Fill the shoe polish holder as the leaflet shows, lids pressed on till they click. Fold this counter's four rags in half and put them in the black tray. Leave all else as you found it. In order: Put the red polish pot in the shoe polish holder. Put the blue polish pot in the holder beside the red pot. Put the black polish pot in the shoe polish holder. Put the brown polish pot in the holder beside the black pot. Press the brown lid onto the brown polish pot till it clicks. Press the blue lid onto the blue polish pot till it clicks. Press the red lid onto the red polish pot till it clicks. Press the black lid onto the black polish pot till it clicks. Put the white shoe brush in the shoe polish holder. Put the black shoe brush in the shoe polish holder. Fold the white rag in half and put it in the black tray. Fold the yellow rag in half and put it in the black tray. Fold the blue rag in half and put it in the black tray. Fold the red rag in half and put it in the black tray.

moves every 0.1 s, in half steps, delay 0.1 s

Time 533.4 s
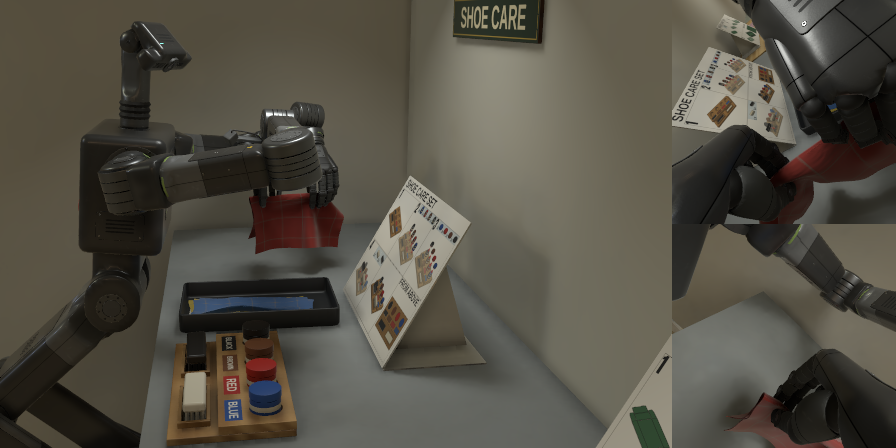C515 R461609696499600503469497595000t514539624i521554626m504555626r488549622l472550609e484567596 L491613706500600498469502595000t516458623i521443625m504445625r487448622l472446609e443596787

hold
hold
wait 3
R499496498500498500500 L499498498499500503500
R502492499500494500500 L502498499498500505500
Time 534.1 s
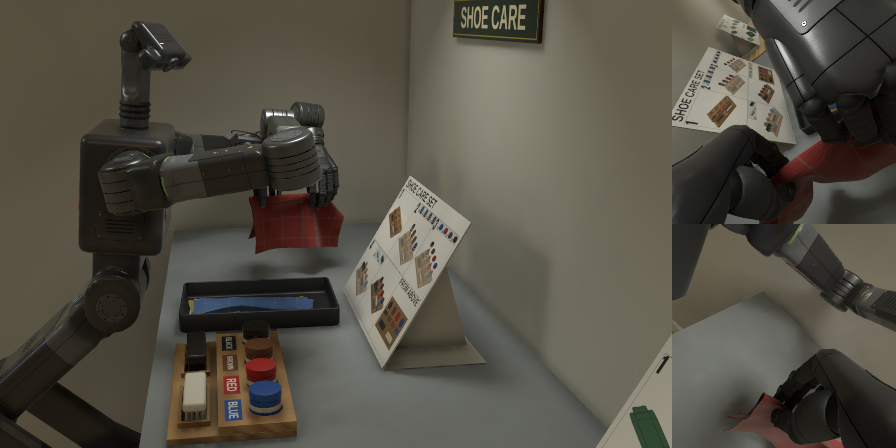C515 R461609696499600503469497595000t514539624i521554626m504555626r488549622l472550609e484567596 L491613706500600498469502595000t516458623i521443625m504445625r487448622l472446609e443596787

R504484498502488499500 L504498500498500510500
R508480498503482496500 L504498500497502513500
R507476496503480496500 L504496500497502515500
R509476495504478498500 L504498500497502515500
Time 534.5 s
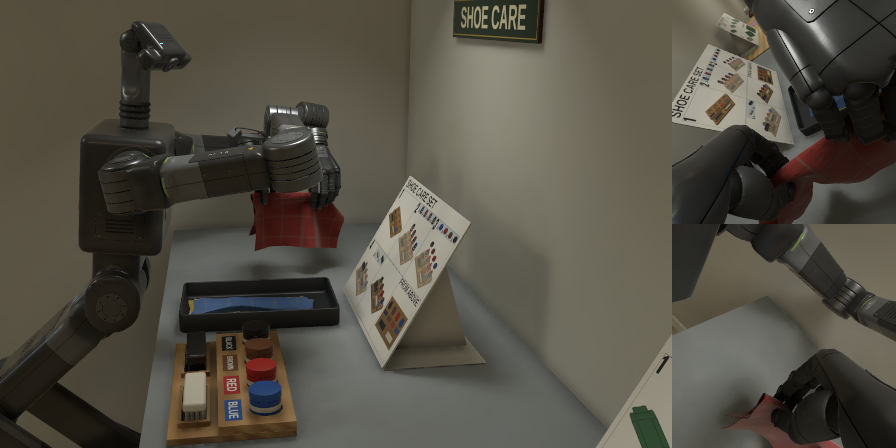C515 R462607696500600503462497593000t514539624i521554626m504555626r488549622l472550609e484568597 L492613707495600497469501595000t516458623i521443625m504445625r487448622l472446609e445596786

R507474496504478498500 L506498499498500517500
R510476497504478498500 L506500499498500517500
R510476497503478496500e502498512 L504498498498502517500
R510478497503478496500 L502500499497502515500e511498490
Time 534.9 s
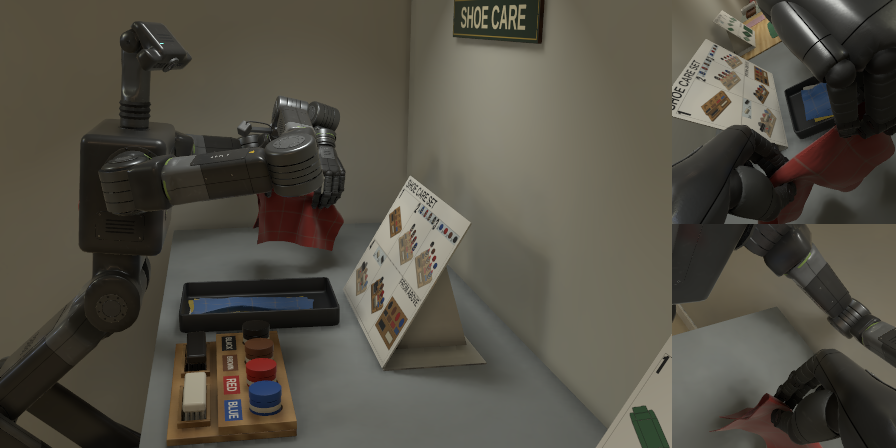C515 R464603696501600505449496586000t514539624i521554626m504555626r488549622l472550609e485570599 L493613707483598495470500595000t516458623i521443625m504445625r487448622l472446609e447596783

R510476497503478496500 L501500497497502515500
R510478497502478499500 L504500498495500516500
R510480497502478499500 L503502496496500518500
R510480497504478498500 L503502496498502517500
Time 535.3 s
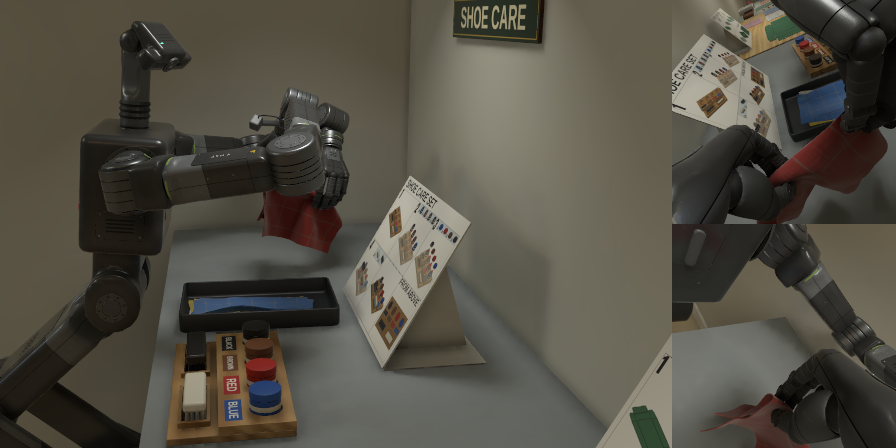C515 R466599696501600507437495577000t514539624i521554626m504555626r488549622l472550609e485570601 L493613707473596493471499596000t516458623i521443625m504445625r487448622l472446609e449596781

R512480496503480496500 L500502496498502517500
R510480497503480496500 L500502496498502517500
R512482496503478496500 L499502494497500515500
R510482497504478498500 L499502494497502515500
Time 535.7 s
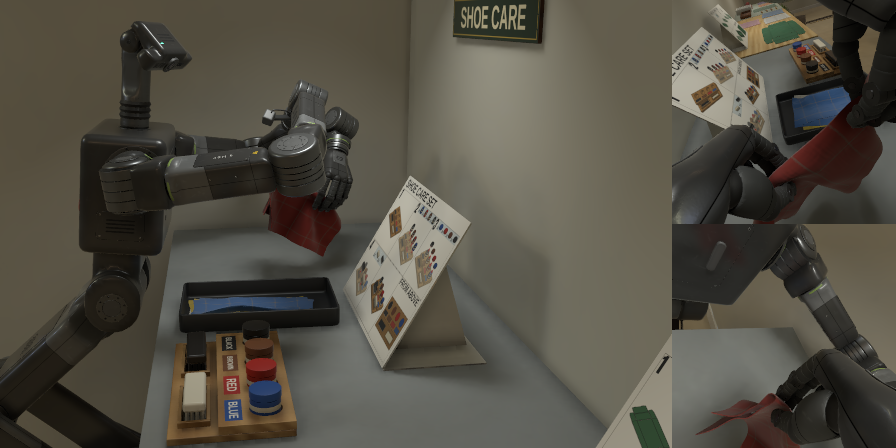C515 R469595696502600509426495568000t514539624i521554626m504555626r488549622l472550609e486571604 L493614706461592491472498596000t516458623i521443625m504445625r487448622l472446609e451597779

R512482496504478498500 L499502494497502513500
R512482498503478496500 L499502494498502514500
R512484498503478496500 L498502492497500513500
R512484496503478496500 L498502492496500513500
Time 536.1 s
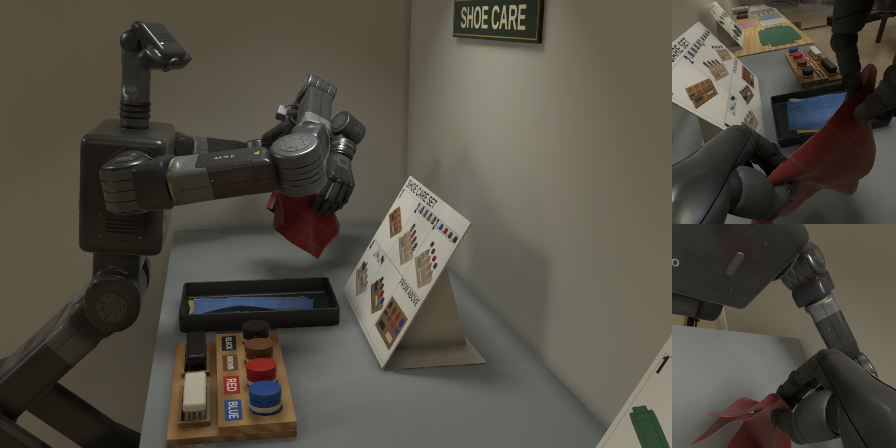C515 R472592696502599512417495555000t514539624i521554626m504555626r488549622l472550609e486571608 L493614705452587490474497596000t516458623i521443625m504445625r487448622l472446609e453598776

R512484496504478498500 L496502493496500513500
R512484496504478498500e499490521 L495500491498502514500
R512486498503478496500 L497502490498502514500
R513486495503478496500 L497500490498502514500
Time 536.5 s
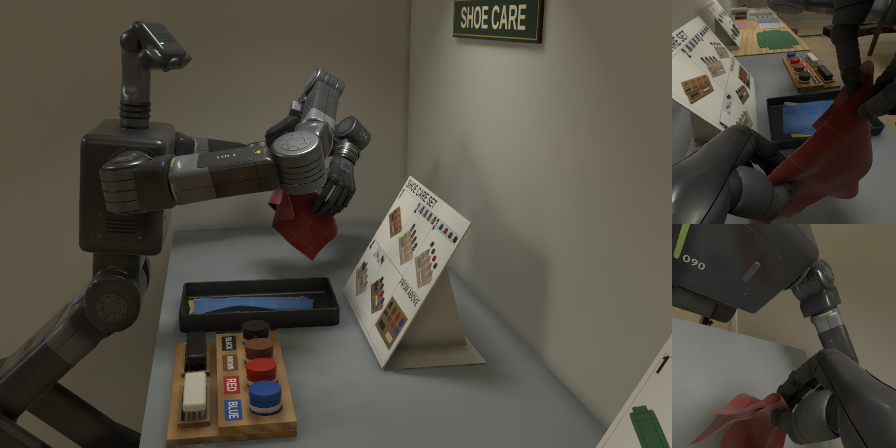C515 R474589696501599514410495542000t514539624i521554626m504555626r488549622l472550609e486571612 L493615704444582488474497597000t516458623i521443625m504445625r487448622l472446609e455600774

R512486496503478496500 L495502491498500514500
R512486496501480497500 L494500489497500513500
R512486498501480497500 L494502489497500513500
R512488498504480498500 L496500488497502513500
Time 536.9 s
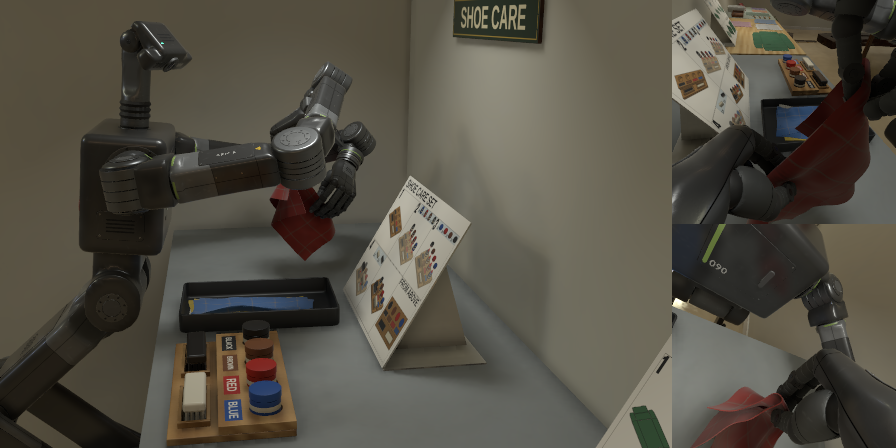C515 R477587695501599516404497529000t514539624i521554626m504555626r488549622l472550609e486569616 L492615703437576487475496597000t516458623i521443625m504445625r487448622l472446609e456601772

R510490497504484498500 L495500491498502510500
R505494497501490497500 L498500492498500505500t500497499
R501494497 L498500496499500503500
hold
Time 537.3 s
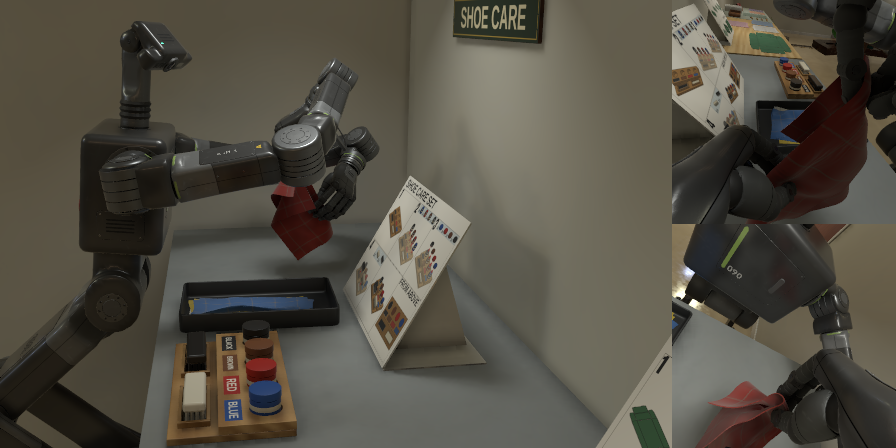C515 R479585695500598517402497518000t514539624i521554626m504555626r488549622l472550609e486569619 L491615701432572487476496597000t516458623i521443625m504445625r487448622l472446609e457602770

R498498496500500500500
hold
hold
hold
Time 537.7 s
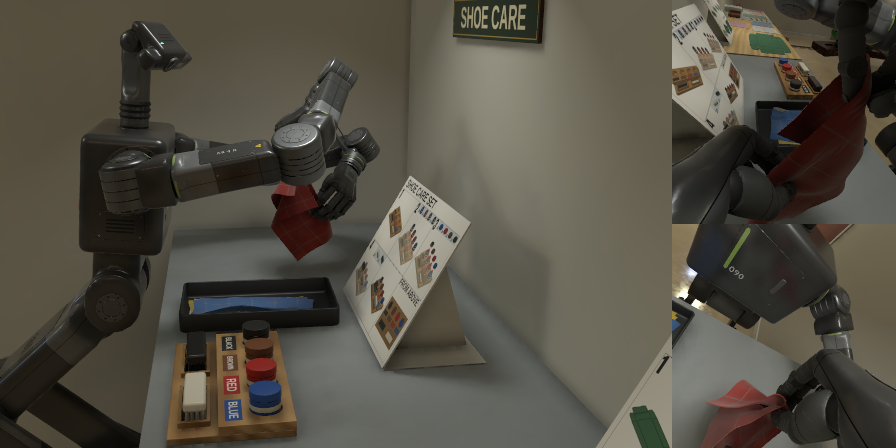C515 R479585695501599517402498517000t514539624i521554626m504555626r488549622l472550609e486568619 L491616701431571486476496597000t516458623i521443625m504445625r487448622l472446609e457602770

hold
hold
hold
hold
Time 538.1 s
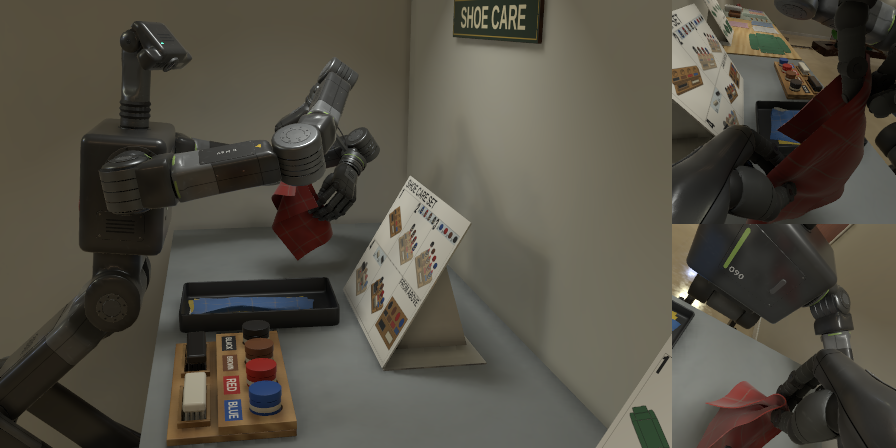C515 R479585695501599517402498518000t514539624i521554626m504555626r488549622l472550609e486568619 L491616701431571486476496597000t516458623i521443625m504445625r487448622l472446609e457602770

hold
Lt500499500i499502500m500500499r500499500l500498500
Lt500505501i500498500m500496500r500494500l500494500
Lt500510501i500495500m500493500r500490500l500493500
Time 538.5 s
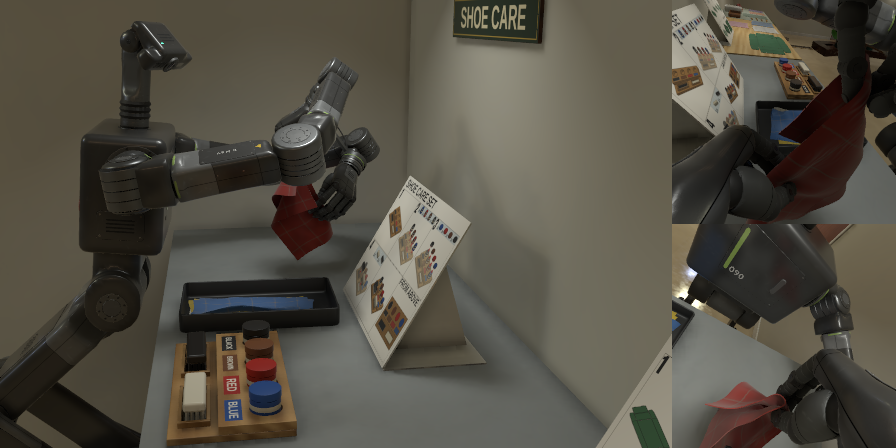C515 R479585695501599517402498518000t514539624i521554626m504555626r488549622l472550609e486568619 L491616701431571486476496597000t516458623i521443625m504445625r487448622l472446609e457602770

Lt500510501m500494501l499491500
Lr500494500l500494500
Li500498500
Lt500505500i500495500m500495500r500495500l501495500
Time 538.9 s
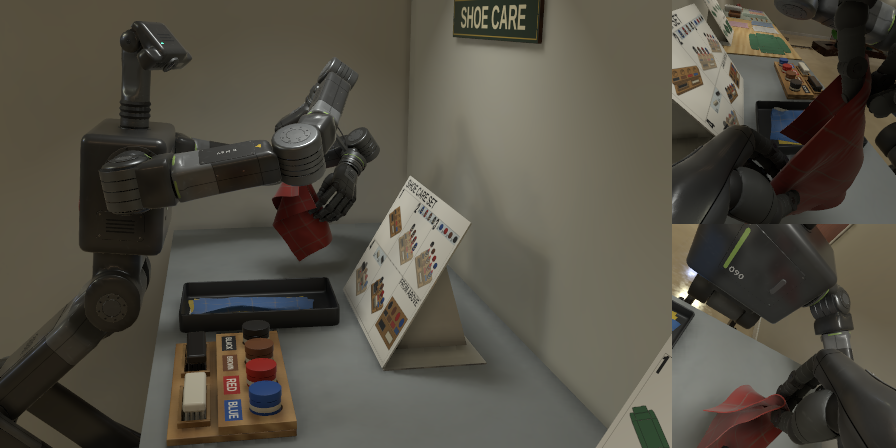C515 R479585695501599517402498518000t514539624i521554626m504555626r488549622l472550609e486568619 L491616701431571486476496597015t515468624i521439625m504438625r487438622l472437609e457602770

hold
hold
Ll500498500
Lt500501500i500499500m500499500r500499500l500498500
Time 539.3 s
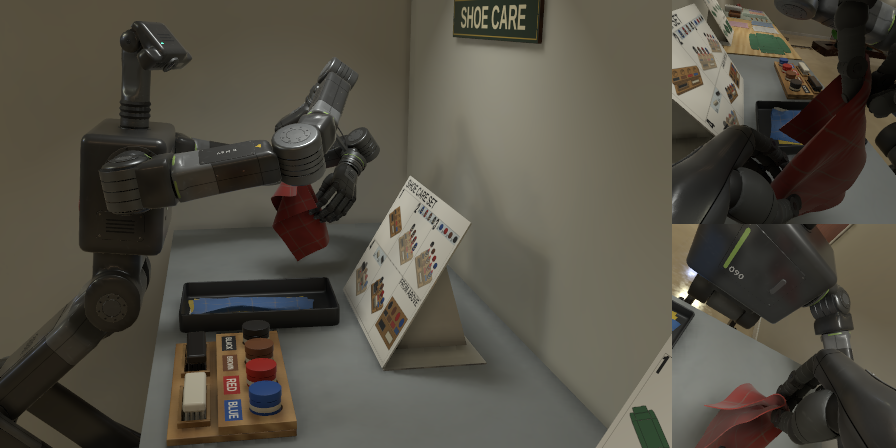C515 R479585695501599517402498518000t514539624i521554626m504555626r488549622l472550609e486568619 L491616701431571486476496597024t515472624i521434625m504434625r487434622l473432609e457602770

Lr500499500
L499500498
L500504500
L502508499
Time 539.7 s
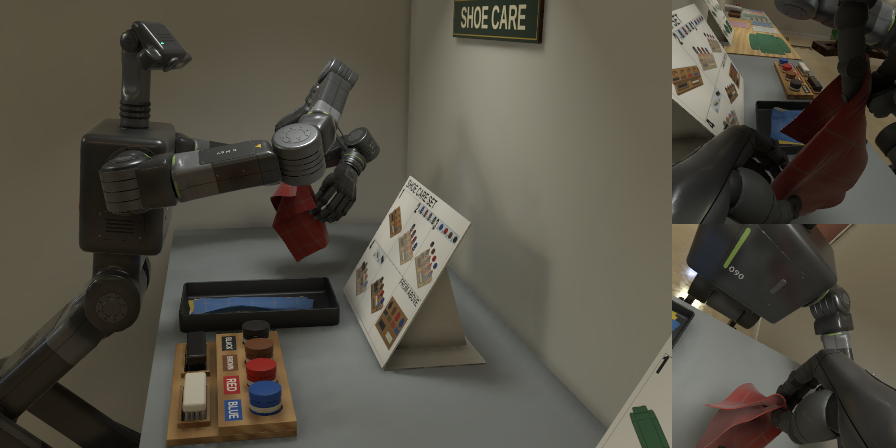C515 R479585695501599517402498518000t514539624i521554626m504555626r488549622l472550609e486568619 L491616701431571486476496597025t515473624i521433625m504433625r487432622l473430609e457602770

L502510499
L502508499
L502508499
L502506499
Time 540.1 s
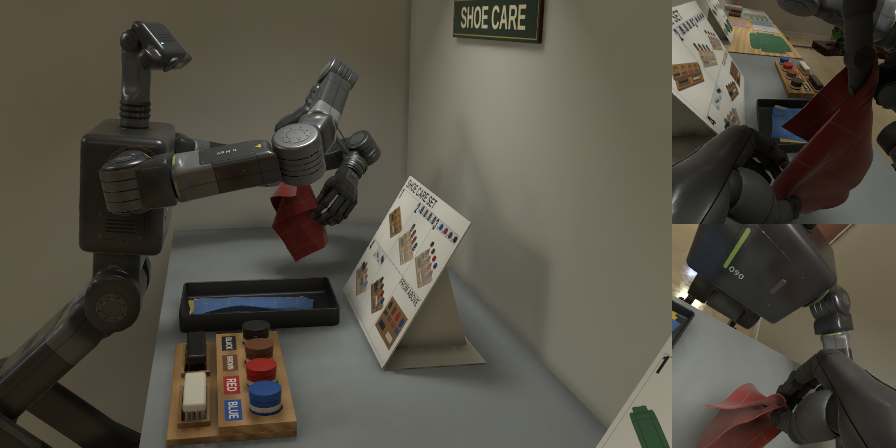C515 R479585695501599517402498518000t514539624i521554626m504555626r488549622l472550609e486568619 L492618701431571486476496597026t515473624i521433625m504433625r487432622l473430609e457603769

L500504500
hold
hold
hold
